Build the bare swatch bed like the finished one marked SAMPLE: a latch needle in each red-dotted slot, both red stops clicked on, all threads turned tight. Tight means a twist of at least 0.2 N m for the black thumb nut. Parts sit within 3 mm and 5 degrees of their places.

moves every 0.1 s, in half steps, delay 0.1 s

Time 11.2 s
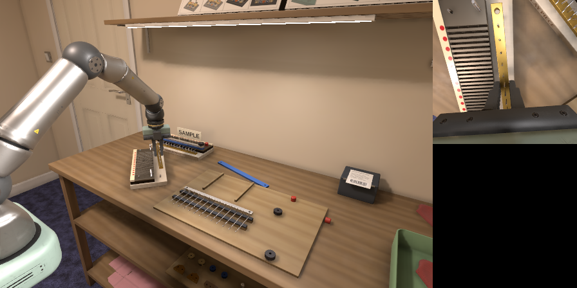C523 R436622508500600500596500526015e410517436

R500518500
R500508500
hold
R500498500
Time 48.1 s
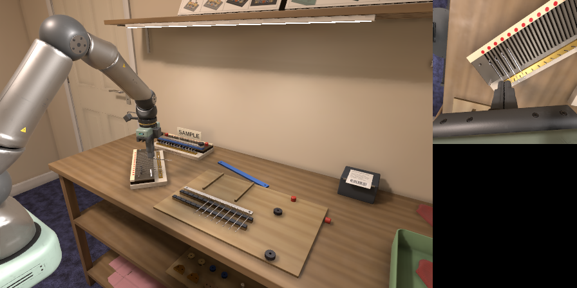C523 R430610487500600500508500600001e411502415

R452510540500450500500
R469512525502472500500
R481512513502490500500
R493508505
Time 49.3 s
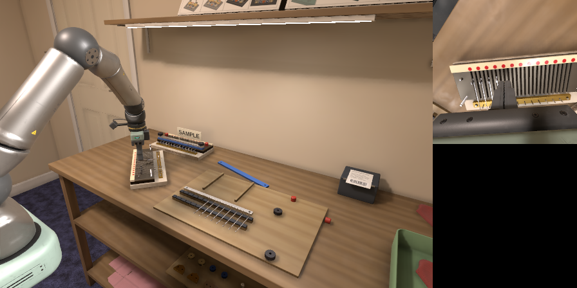C523 R420621495500600500476500597001e414509423

R500524500
hold
hold
hold
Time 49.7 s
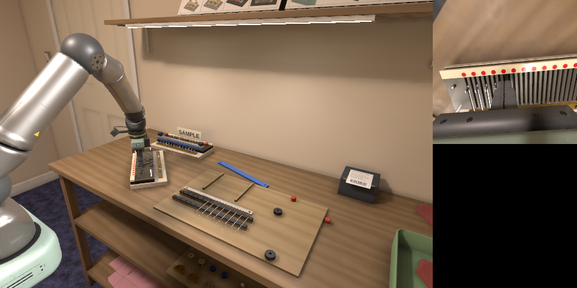C523 R420625495500600500476500597001e414510424

R500500500500500500510
hold
hold
hold
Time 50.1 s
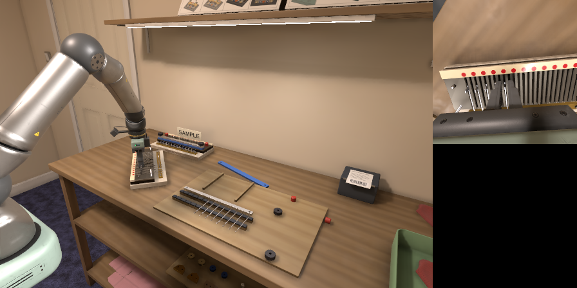C523 R420625495500600500476500597010e414510424

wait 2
R502486500
R504468499500502500500
R517448487500520500500
R536440472500544500500
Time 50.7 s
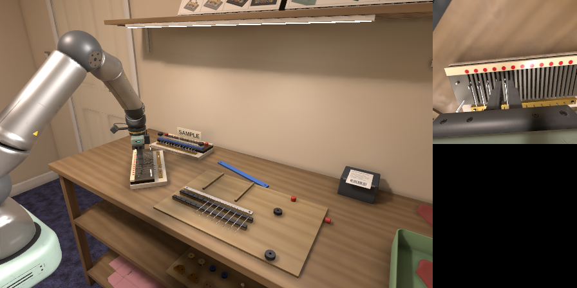C523 R422619494500600500482500598010e413507421

R562450450500566500500
R585468436500582502500
R594488428500590502500
R595500424498590500500
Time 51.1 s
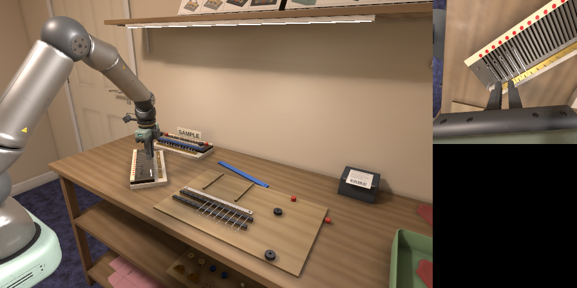C523 R439611481500600500540500592010e412501412

R595506426498588500500
R597508426500590500500
R597508426500590500500
R597508424498588500500
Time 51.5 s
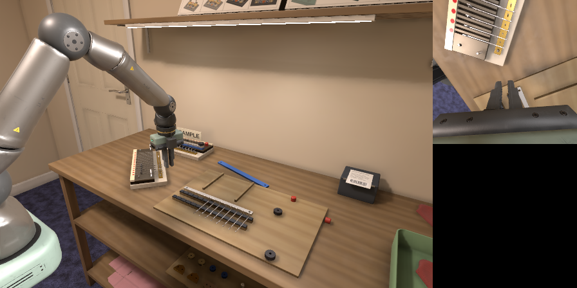C523 R460613465500600500589500545010e415501407

R597508424498588500500
R597510426500588498500
R590516431500586498500
R583524436500580500500
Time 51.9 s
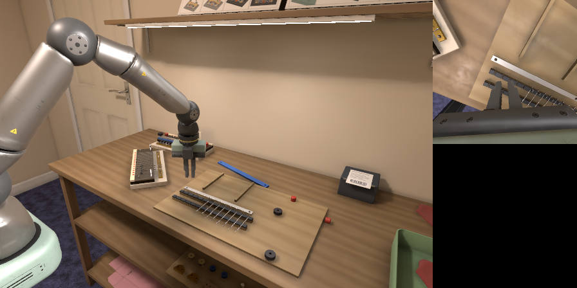C523 R481615449500600500598500480010e421504405

R569534447500566500500
R552542459500552500500
R531546477498528500500
R514546488
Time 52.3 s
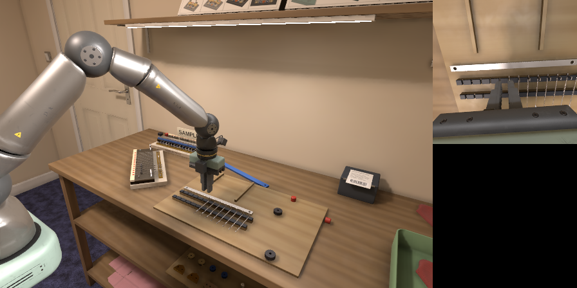C523 R493624440499600500583500444010e429511406

R504536499500500498500
R500522498
R498510500
hold
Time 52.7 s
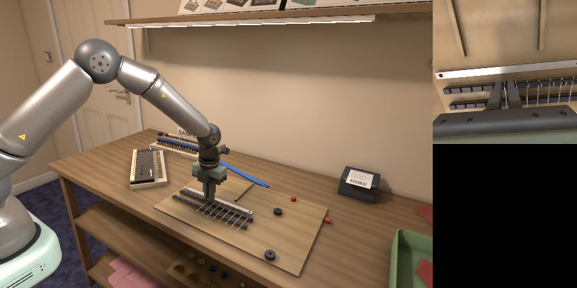C523 R493630439500600500583500444010e431513407

hold
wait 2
R500500500500500500489
hold
hold
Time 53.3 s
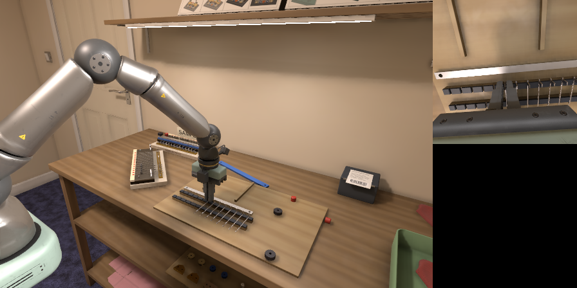C523 R493629439500600500583500444001e431513407

hold
hold
hold
R500488500
R500472502500498500500
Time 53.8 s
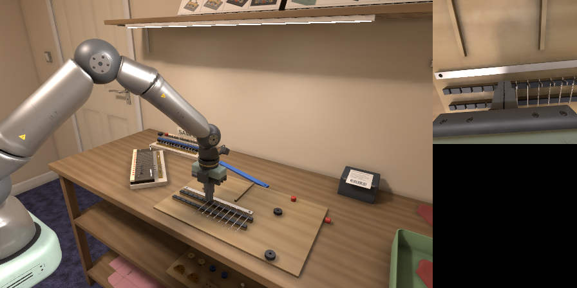C523 R493629439500600500583500444001e430513407

R490454510500484500500
R476442522500468500500
R450444540500446500500
R428454558500428500500
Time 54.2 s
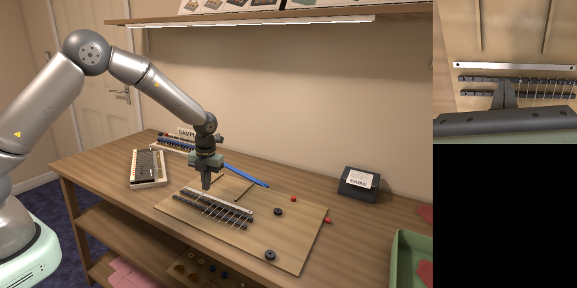C523 R487617444500600500594500466001e424506405

R416470568500420502500
R412482571500418502500
R411490573500416500500
R409492575500416500500
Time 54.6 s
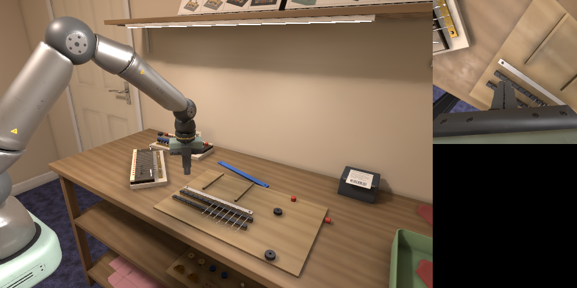C523 R468612460500600500596500528001e417501406

R409494575500418500500
R411492573500418500500
R411492573500418500500
R411492573500418502500e496506520
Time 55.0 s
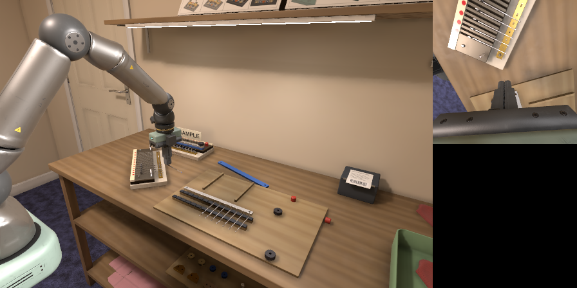C523 R448611476500600500561500579001e413501410

R411494573500420502500e500510522
R414496570502422500500
R421498565502428500500
R433500555500438500500
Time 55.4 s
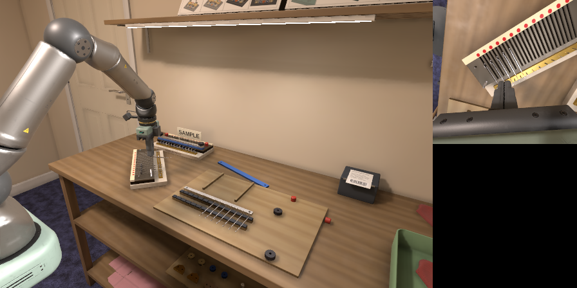C523 R429610491500600500506500600001e412503416

R447506545500450500500
R457510535500462500500
R474512522500478500500
R486512510
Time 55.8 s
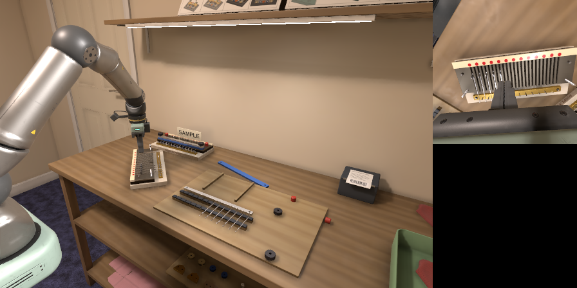C523 R420612499500600500476501597001e412506421

R493508505
hold
hold
hold
R502518500
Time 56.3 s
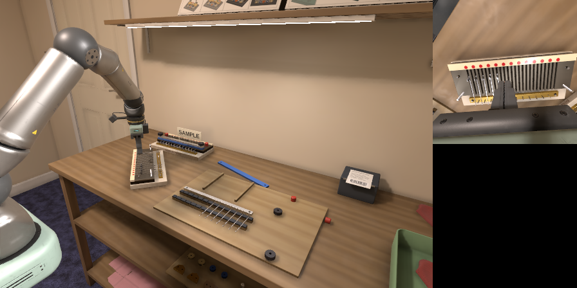C523 R419613499500600500476500597001e412507422

R502536500
R500550500
R500552500
R498542500
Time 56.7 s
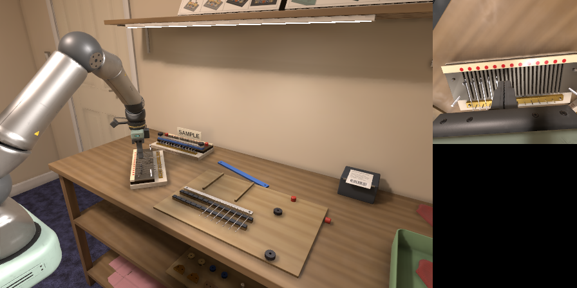C523 R419621499500600500476500597001e414511426

R500524500
hold
hold
hold
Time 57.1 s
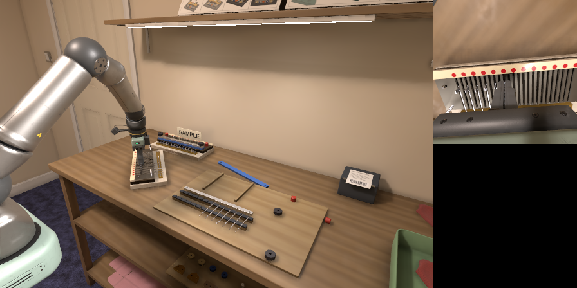C523 R419625499500600500476500597001e415512427

R500500500500500500510
hold
hold
hold
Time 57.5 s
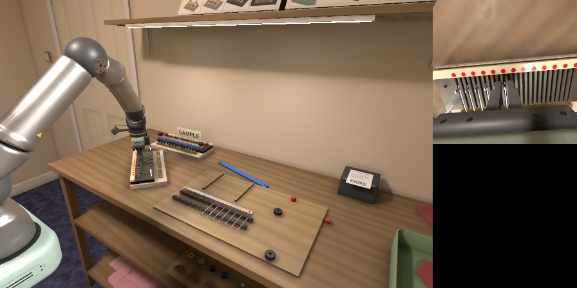C523 R419626499500600500476500597010e415512427

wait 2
R500486500
R502470498500502500500
R514452488500516500500
R531442477500534500500
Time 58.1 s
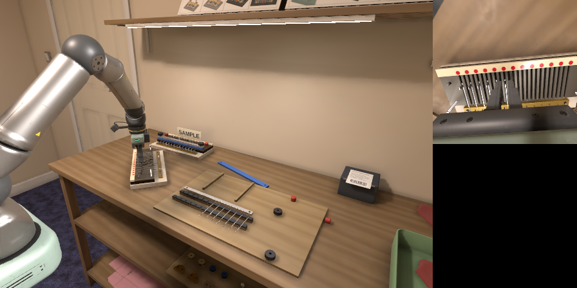C523 R420619498500600500481500598010e414509424

R555448455500556500500
R579464435500572500500
R591484425500580500500
R593498425500582500500
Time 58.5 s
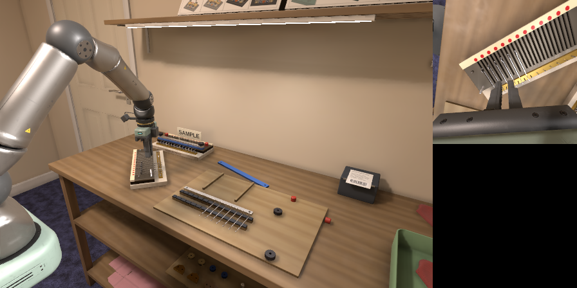C523 R436611485500600500531500595010e412502414

R593504425500580500500
R594506421500580500500
R595508424500582500500
R595508424500582500500
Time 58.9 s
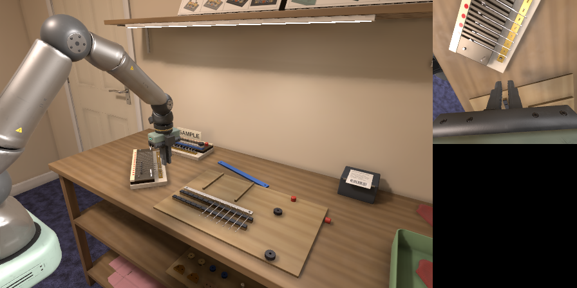C523 R457612469500600500581500558010e415501408

R593508423500580500500
R593506423500580500500
R593508425498580500500
R591512425498578500500
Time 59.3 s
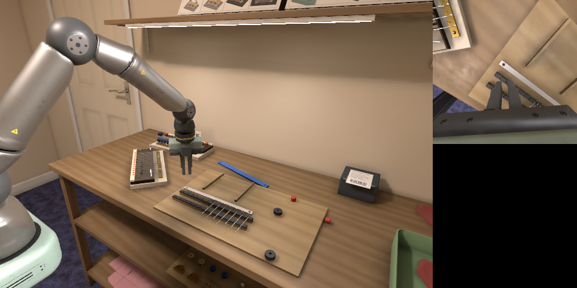C523 R478614452500600500600500500010e421503405

R586516430500574500500
R576524439500566500500
R560534452500554500500
R543542465500540498500
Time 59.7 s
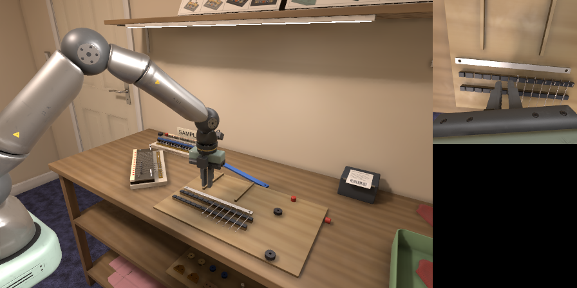C523 R494619439499600500588501452010e428510404

R524546478500520498500
R510544490
R502532498500500500500
R500520500
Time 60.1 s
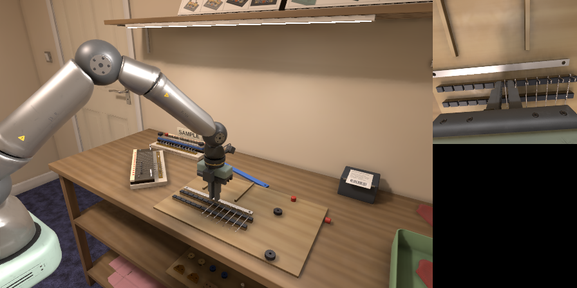C523 R498628436500600500583500444010e433514405

R500510502
hold
hold
hold
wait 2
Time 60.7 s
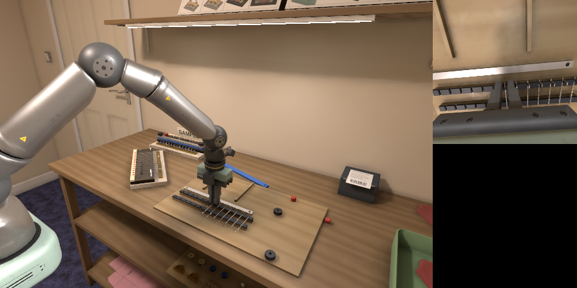C523 R498630436500600500583500444010e433515405

hold
hold
R500500500500500500489
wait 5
R500486500
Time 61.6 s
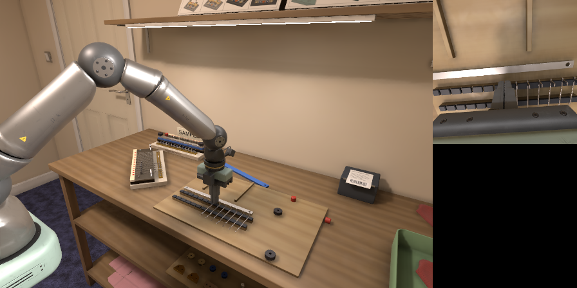C523 R498630436500600500583500444001e433515405

R497468504500498500500
R483450513500482500500
R469438527500464500500
R443444547498444500500
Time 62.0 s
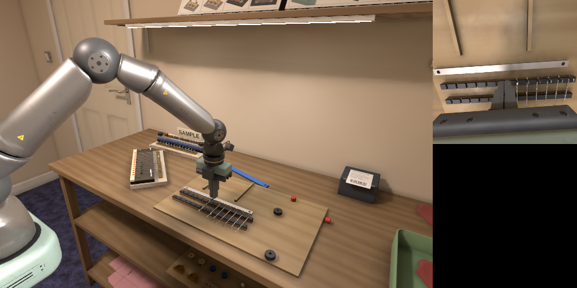C523 R495622438500600500588500452001e429509404

R420458569500426500500
R410474579500420500500
R408484579500420500500
R406492581500420502500
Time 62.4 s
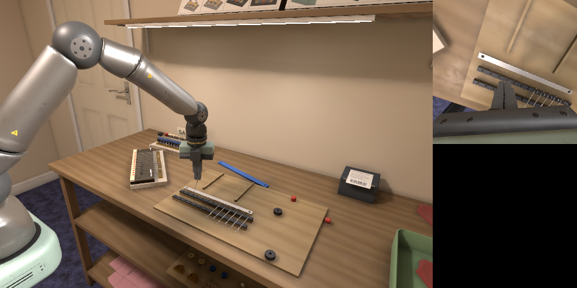C523 R478613453501600500600499505001e420503405

R406492581500418502500
R406492581500420500500
R404492580500420500500
R406494582500420500500
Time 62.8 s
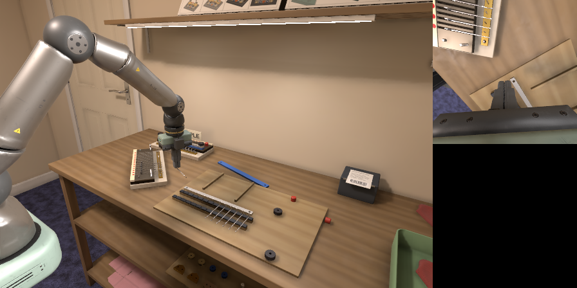C523 R457611470500600500578500562001e415501409

R406494582500420500500
R406492581500420502500
R409494577500422502500
R418498572502428500500
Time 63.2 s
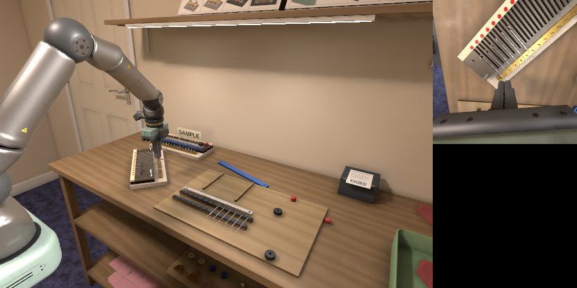C523 R436610488500600499527501596001e412504417

R425500564502438500500
R440504550500448500500
R454510540500460500500
R471512527502478500500
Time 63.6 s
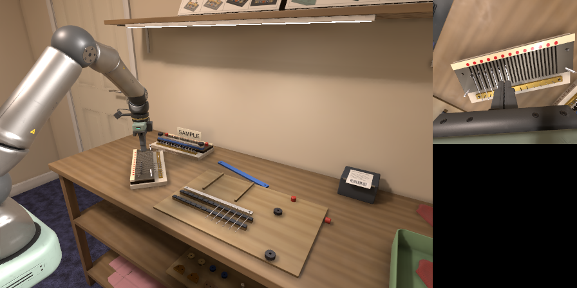C523 R421610501500600500483500598001e412508424

R483514513502492500500
R493508505
hold
R500500500
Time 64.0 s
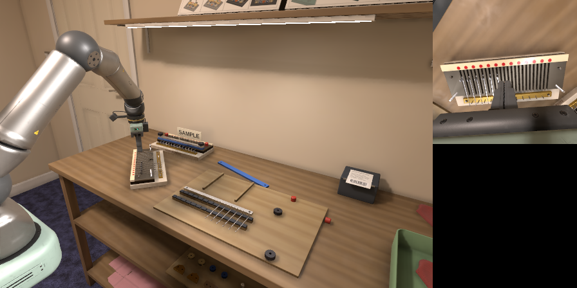C523 R418612504500600500476500597001e411509425

hold
hold
hold
R500518500
R500538498
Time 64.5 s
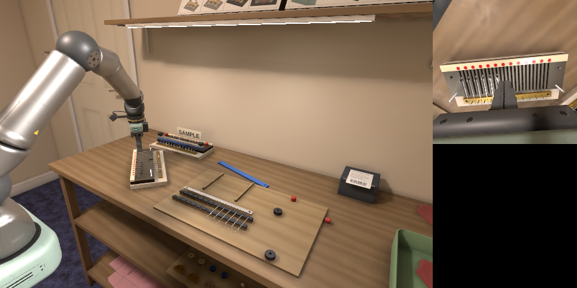C523 R418614504500600501476499597001e412509426

R500552498
R502552500
R502540500
R500522500
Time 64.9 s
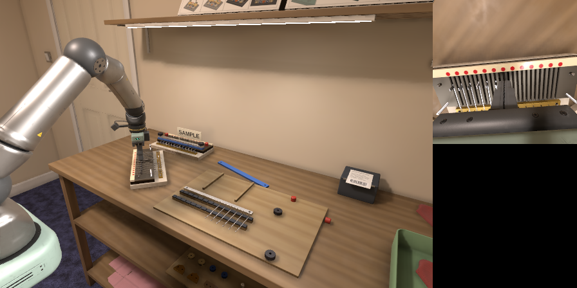C523 R418624504500600500476500597001e414514429

R498508500
R500506500
hold
hold
R500500500500500500510
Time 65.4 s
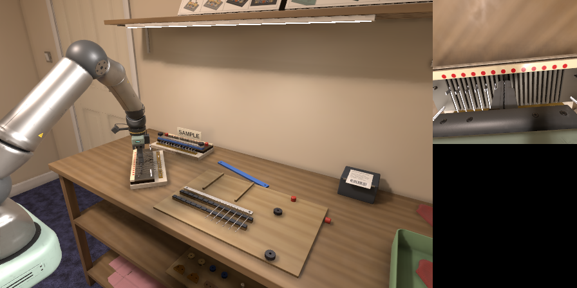C523 R418626503500600500476500597001e414514430

hold
hold
hold
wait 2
R500484500
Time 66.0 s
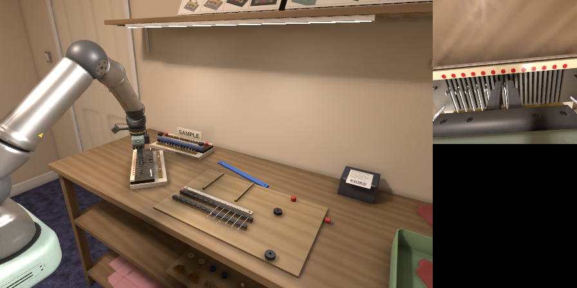C523 R418626503500600500476500597010e414514430

R504468499500502500500
R517448487500518500500
R536438470500538500500
R563448446500558500500
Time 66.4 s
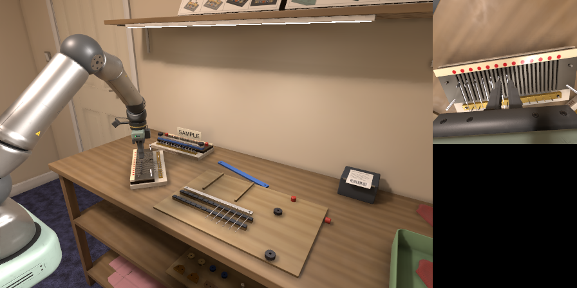C523 R422615500500600501490499600010e412508424

R584468428498572502500
R596486420498578502500
R597500416500578500500
R599506416500578500500
